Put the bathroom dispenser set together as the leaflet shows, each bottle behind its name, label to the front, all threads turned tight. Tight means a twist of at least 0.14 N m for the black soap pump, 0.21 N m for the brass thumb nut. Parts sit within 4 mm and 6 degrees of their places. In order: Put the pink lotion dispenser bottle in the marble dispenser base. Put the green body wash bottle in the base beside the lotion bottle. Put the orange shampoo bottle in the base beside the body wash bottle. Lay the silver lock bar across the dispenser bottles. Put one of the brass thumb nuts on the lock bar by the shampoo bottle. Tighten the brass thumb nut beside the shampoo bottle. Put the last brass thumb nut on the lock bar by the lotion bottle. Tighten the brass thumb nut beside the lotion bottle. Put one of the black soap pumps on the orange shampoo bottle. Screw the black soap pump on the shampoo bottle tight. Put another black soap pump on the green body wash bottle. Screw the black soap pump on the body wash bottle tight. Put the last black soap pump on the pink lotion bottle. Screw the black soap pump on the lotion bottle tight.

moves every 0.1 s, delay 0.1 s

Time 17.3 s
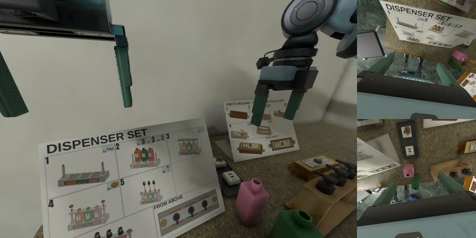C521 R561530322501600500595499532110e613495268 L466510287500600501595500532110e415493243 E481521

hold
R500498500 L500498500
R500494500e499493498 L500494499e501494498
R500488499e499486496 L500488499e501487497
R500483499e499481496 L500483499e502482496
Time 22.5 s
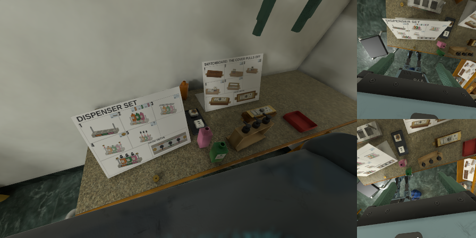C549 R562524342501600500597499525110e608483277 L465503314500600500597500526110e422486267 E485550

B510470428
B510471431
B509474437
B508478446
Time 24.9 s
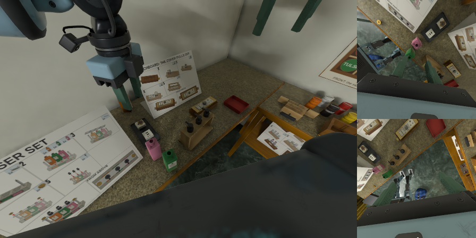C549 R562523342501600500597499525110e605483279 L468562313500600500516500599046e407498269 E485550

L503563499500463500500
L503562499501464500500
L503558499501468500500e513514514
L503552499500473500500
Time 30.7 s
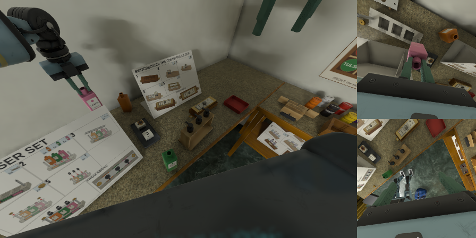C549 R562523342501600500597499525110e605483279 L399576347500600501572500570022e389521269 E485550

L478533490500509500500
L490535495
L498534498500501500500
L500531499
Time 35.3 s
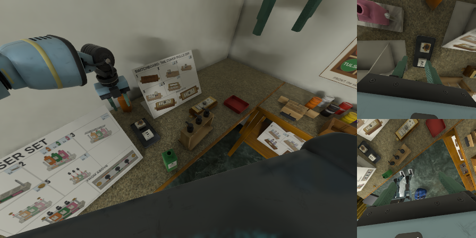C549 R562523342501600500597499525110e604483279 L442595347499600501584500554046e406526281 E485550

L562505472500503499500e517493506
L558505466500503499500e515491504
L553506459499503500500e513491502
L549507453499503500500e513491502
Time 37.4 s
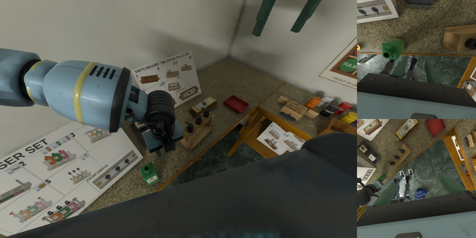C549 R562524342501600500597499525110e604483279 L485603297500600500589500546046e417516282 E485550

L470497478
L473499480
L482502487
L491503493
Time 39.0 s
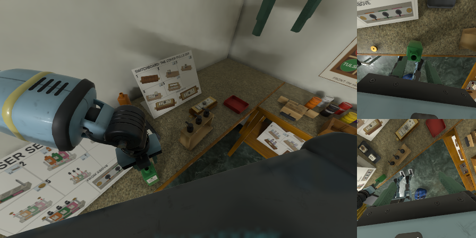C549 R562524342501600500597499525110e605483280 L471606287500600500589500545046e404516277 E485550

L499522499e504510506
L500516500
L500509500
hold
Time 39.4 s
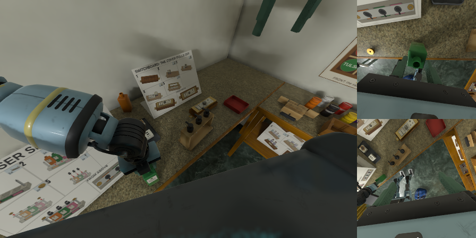C549 R562524342501600500597499525110e604483279 L470614286500600500589500545046e405519279 E485550

hold
hold
L500500500500500500460
L500500500500500500460
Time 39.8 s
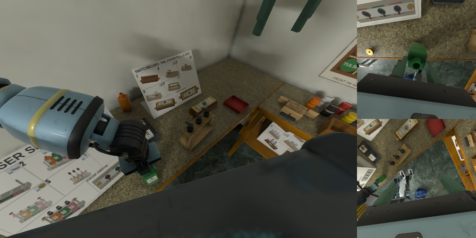C549 R562523342501600500597499525110e605483279 L470614286500600500589500545038e405520279 E485550

L500500500500500500462
hold
hold
hold
L499491500
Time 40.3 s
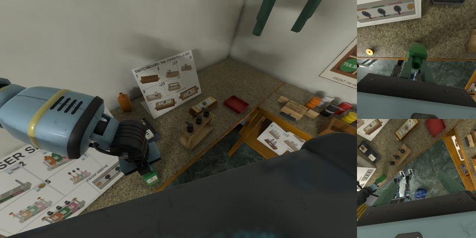C549 R562523342501600500597499525110e605483279 L470614286500600500589500545022e405520279 E485550

L497481501
L489467503500499500500
L479456505500498500500
L470450509500497500500e467474467
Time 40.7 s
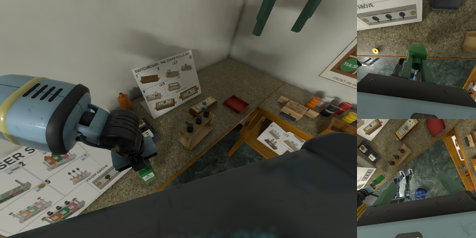C549 R562523342501600500597499525110e604483279 L465601287500600500589500546022e398512272 E485550

Re500500500 L463450512500497500500e467478463
L461450516500498500500e470483463
L461451517499498500500e473488465
L461450518499498501500e479490469
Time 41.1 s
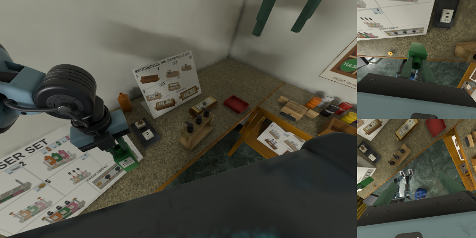C549 R562523342501600500597499525110e605483279 L449579293501600500587500550022e385505256 E485550

L461450519500498501500e484493474
L461450520500498501500e489492478
L461451521e494491483
L461453521500498501500e497493488
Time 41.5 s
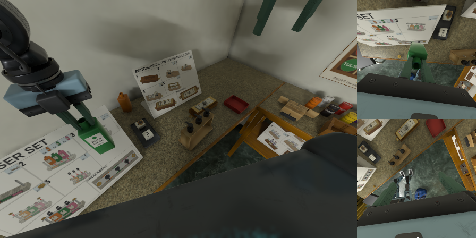C549 R562523342501600500597499525110e605483279 L433558301500600500586500552022e379501246 E485550

L460455522e499494492
L457466525500498500500e500498498
L452477528e500501501
L449496529500498501500
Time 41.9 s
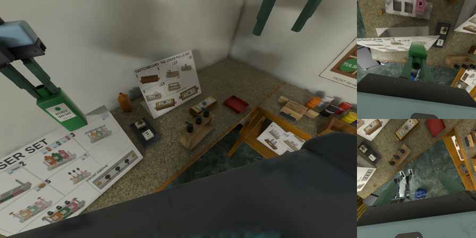C549 R562523342501600500597499525110e604483280 L414543312501600499584500554022e378501245 E485550

L449510529
L453527527
L458540524500499501500
L463549521501498501500e494523510
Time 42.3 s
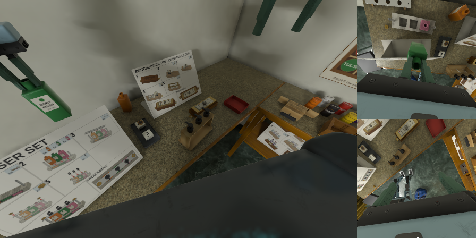C549 R562523342501600500597499525110e605483279 L394552323500600499583500555022e377508249 E485550

L465553520e495523510
L468554519e498524513
L471552517500499501500
L479548513
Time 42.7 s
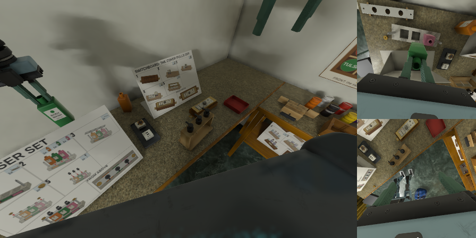C549 R562523342501600500597499525110e605483279 L380573330500600499582500557022e376518254 E485550

L487542508
L494538504
L498535501
L500532500
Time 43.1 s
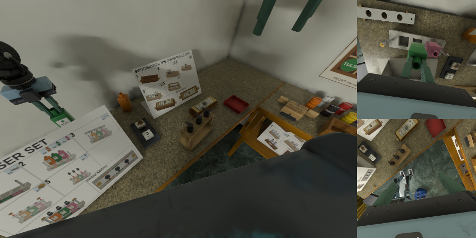C549 R562523342501600500597499525110e605483279 L376590333499600499582501557022e375526257 E485550

L501529500
L501522500
L501514499e501502502
L500506500e501500501
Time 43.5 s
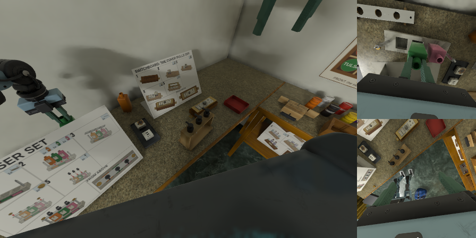C549 R562523342501600500597499525110e605483279 L376600333499600499582501557022e375530257 E485550

Le501498500
hold
hold
hold
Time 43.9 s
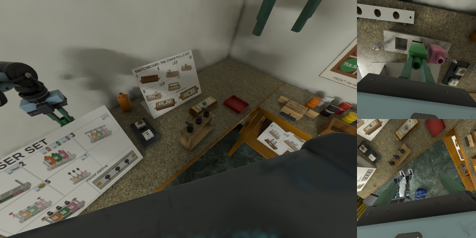C549 R562523342501600500597499525110e605483279 L376600333499600500582501557022e375530258 E485550

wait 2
L500501500
L500503500
L500505501
L500507501
L500508501
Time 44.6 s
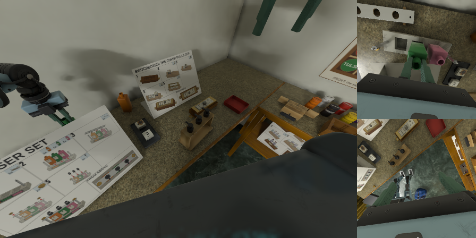C549 R562523342501600500597499525110e605483279 L376602333499600500582501557022e375531258 E485550

L500510500500500499500
L500512500
L500514500
L500513500
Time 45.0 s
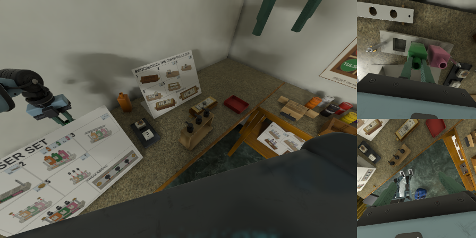C549 R562523342501600500597499525110e605483279 L376607333500600500582500557022e376533259 E485550

L500511500
L500508500
hold
L500501500
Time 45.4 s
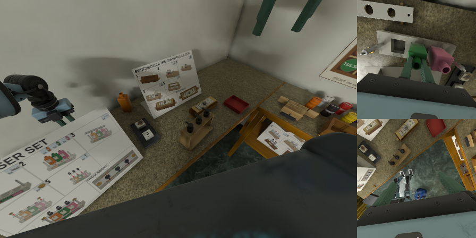C549 R562523342501600500597499525110e605483279 L376611333500600500582500557022e376535259 E485550

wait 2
L501500500500500500518
hold
L500500500
hold
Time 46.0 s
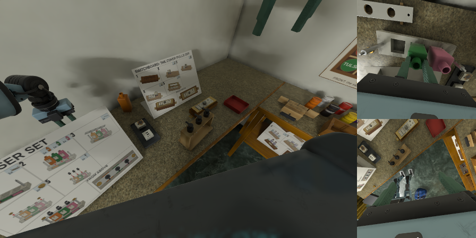C549 R562523342501600500597499525110e605483279 L376611333500600500582500557040e376535259 E485550

hold
hold
L500496500
L501489500
L505480499
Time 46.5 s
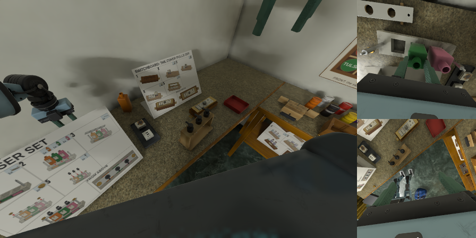C549 R562523342501600500597499525110e605483279 L376610333500600500582500557040e376535259 E485550

L511475497
L524474494
L537477491
L544481490
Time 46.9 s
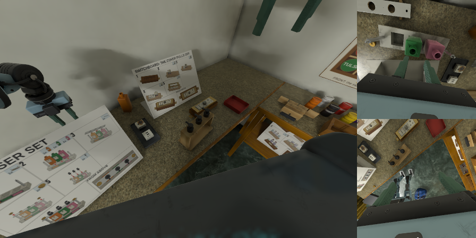C549 R562523342501600500597499525110e605483279 L386599331500600500582500557040e375528256 E485550

L544484490e503484498
L535489492e504488501
L522494495e503493501
L510498497
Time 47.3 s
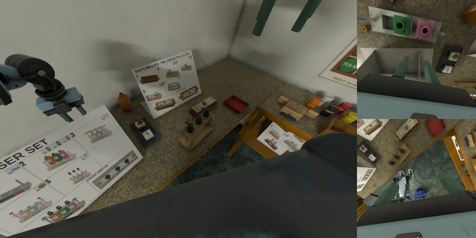C549 R562524342501600500597499525110e604483280 L401594327500600500582500557040e376523257 E485550

hold
hold
hold
B503502500
B513507501
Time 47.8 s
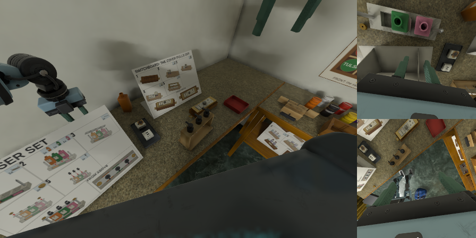C549 R562524342501600500597499525110e604483280 L402593327500600500582500557040e376523257 E485550

B526513501
B539519501
B548524501
B552527502
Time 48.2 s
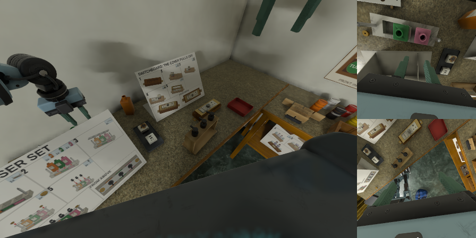C549 R562523342500600500597500525110e602483282 L401593327500600500582500557040e373523259 E485550

B551526502
B546523502
B537519501
B526513500
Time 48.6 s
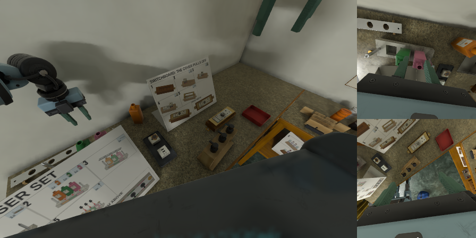C550 R562524342501600500597499525110e604483280 L402594327500600500582500557040e375523257 E485550

B512506500
hold
hold
hold
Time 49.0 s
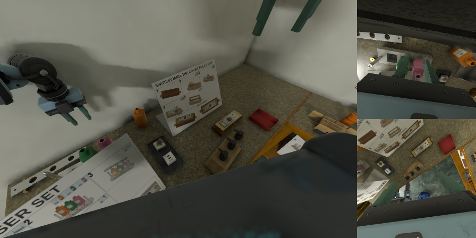C549 R562524342501600500597499525110e605483279 L402594327500600500582500557040e376523256 E485550

hold
hold
hold
hold
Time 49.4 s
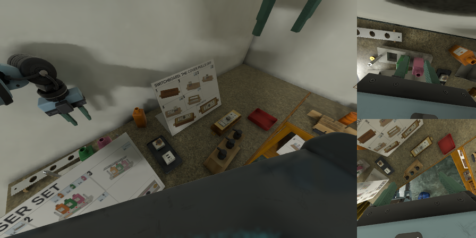C549 R562524342501600500597499525110e605483279 L402594327500600500582500557040e376523256 E485550

hold
hold
hold
E514500
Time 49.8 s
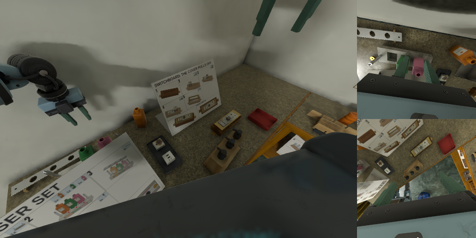C549 R562524342501600500597499525110e605483279 L402594327500600500582500557040e376523256 E485550

E541500
E575500
E603500
E617500
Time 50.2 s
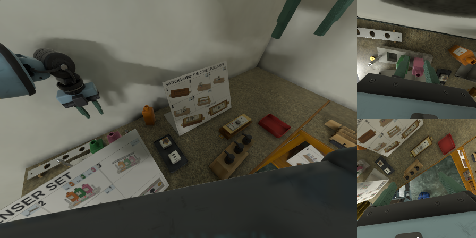C549 R582524328501600500600499506110e612483259 L422593344500600500591500540040e383523279 E496550

E612500
E589500
E554500
hold
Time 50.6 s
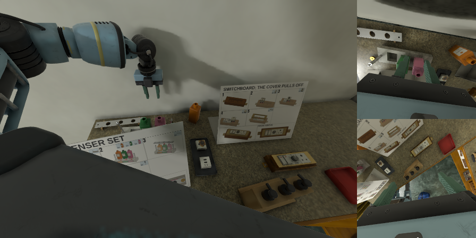C549 R616523282501600500593499462110e613483206 L479594366500600500600500496040e416523325 E522550

hold
hold
hold
hold
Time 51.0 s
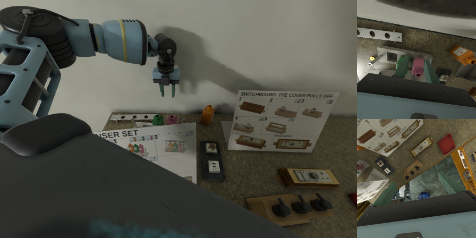C549 R619524276500600500590499457110e611483200 L487594367500600500600500491040e421523329 E525550

hold
L508501500500498500506
L518502499500495500500
L534505498500491500500
L548506498500487500500
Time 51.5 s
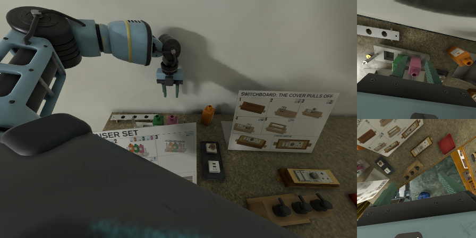C549 R619523276501600500590499457110e611483200 L494595367500600499600500498046e428524331 E525550

L557507498500484500500
L560508498501483500500e557505499
L561508497501483500500
L561508497501483500500
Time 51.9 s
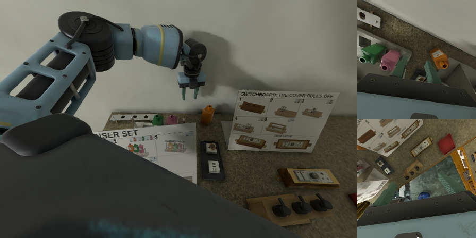C549 R619523275501600500590499457110e611483200 L519598366500600500597500523046e453527331 E525550

L555510497501485500500
L546511498501488500500
L530510499500492500500
L516507500500495499500
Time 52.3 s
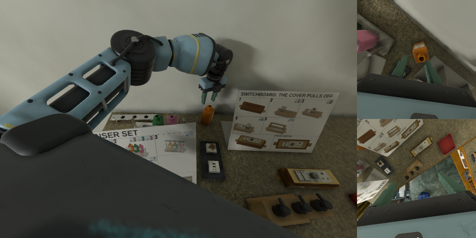C549 R619523275501600500590499457110e611483200 L539602364499600499592501540046e474535325 E525550

L506504501
hold
hold
hold
hold
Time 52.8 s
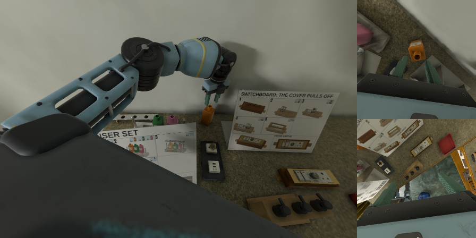C549 R619523275501600500590499457110e611483200 L541603365500600500591500542046e476536324 E525550

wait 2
L500503500
L500508501
L501515501500500501500
L501519501
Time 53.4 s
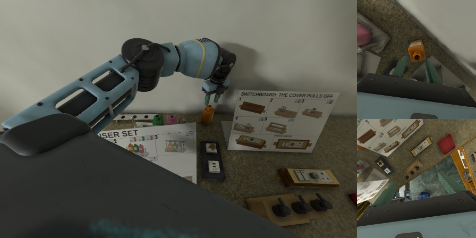C549 R619523275501600500590499457110e611483200 L541605365500600500591500542046e477538324 E525550

L501519500
L500516501
L500511500
L500506500
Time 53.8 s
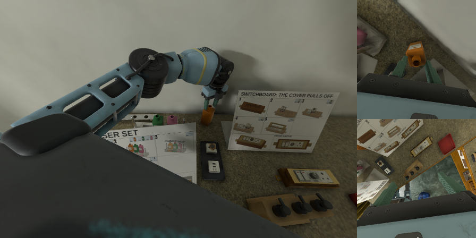C549 R619523275500600500590499457110e611483200 L541613365499600500591501542046e479542323 E525550

L500502500
hold
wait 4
L501500500
hold
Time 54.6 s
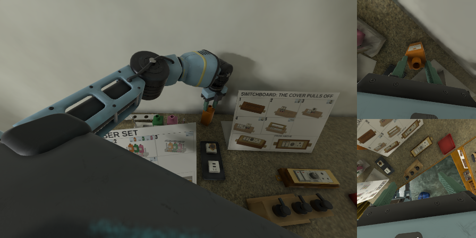C549 R619523275501600500590499457110e611483200 L541614365500600500591500542046e479543323 E525550

hold
hold
L500500499501500500460
L500500499501500500460
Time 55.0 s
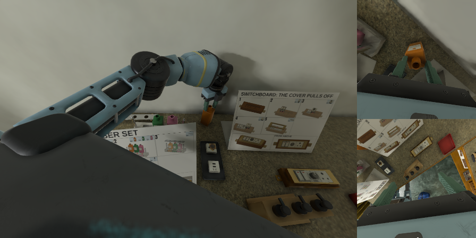C549 R619523275500600500590499457110e611483200 L541614365500600500591500542037e479543323 E525550

L500500500500500500464
L500500501
hold
hold
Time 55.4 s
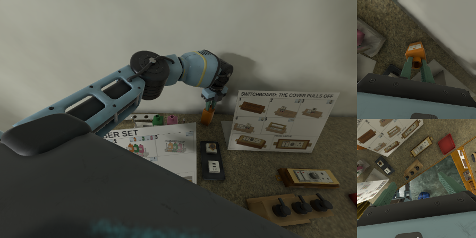C549 R619523275500600500590499457110e611483200 L541614365500600500591500542022e479543323 E525550

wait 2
L498491500
L494481500500498500500
L482468501500491500500
L469462499500484500500e462464514
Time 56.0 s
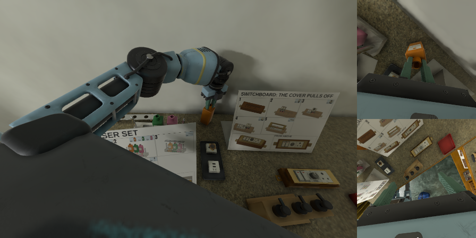C549 R619523275500600500590499457110e611483200 L539608365500600500590500544022e473537326 E525550

L455459499500478500500e449458513
L446461498499473500500e442460509
L441463497499469500500e439464504
L441463496499466500500e440467498
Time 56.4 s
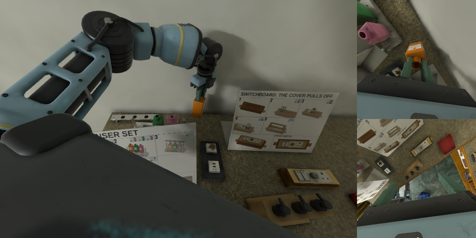C549 R619524276500600500590499457110e611483200 L520592365500600501569500572022e449519330 E525550

L441464494499464501500e443471493
L439467492499462501500e442475489
Re499498500 L438471490499458500500e440482485
L437474487500454500500e438491483
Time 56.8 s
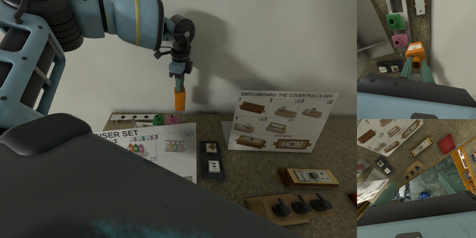C549 R619524276500600500590500457110e611483200 L494578362500600500522500598022e424509325 E525550

L438484483499450501500e438501481
L442491480499448501500e440515482
L448504477499448501500e445525483
L455518476500450501500e450533483
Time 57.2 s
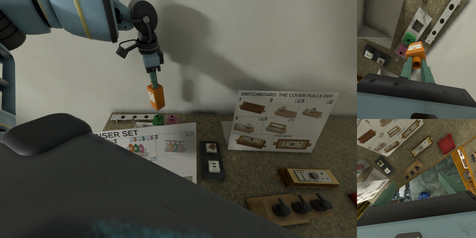C549 R619524276500600500590499457110e611483200 L469571354501600500450501587022e398514317 E525550

L468528480500460501500
L480536485499472501500
L490536492500485500500
L497535497
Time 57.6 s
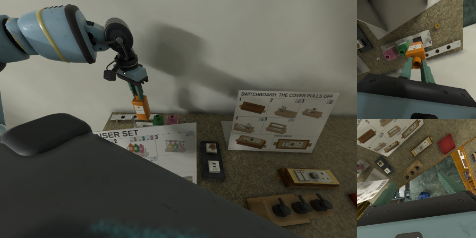C549 R619523275500600500590499457110e611483200 L457584347501600500413501550022e387524313 E525550

L499533499500499500500
L500531500
L500523500e501512503
L500515500
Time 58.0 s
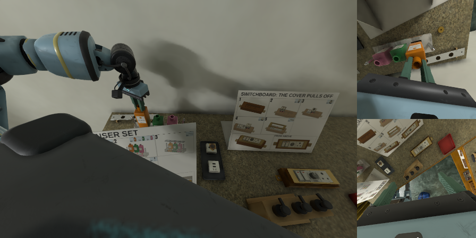C549 R619523276501600500590499457110e611483200 L456598346500600500412500548022e387529315 E525550

L500508500
hold
hold
hold
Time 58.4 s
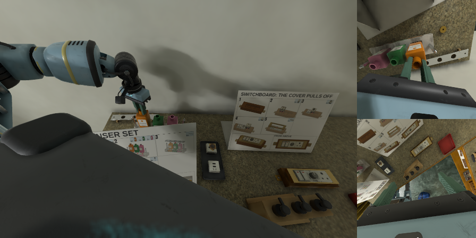C549 R619524276501600500590499457110e611483200 L456601346501600500412501548022e387530315 E525550

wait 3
L500501500
L499503501
L499506501
L499509501
L499512501
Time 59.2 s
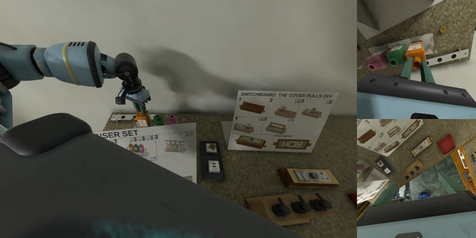C549 R619524276501600500590499457110e611483200 L456603347501600500412501548022e387531315 E525550

L500515501
L500516500
L500514500
L500510500
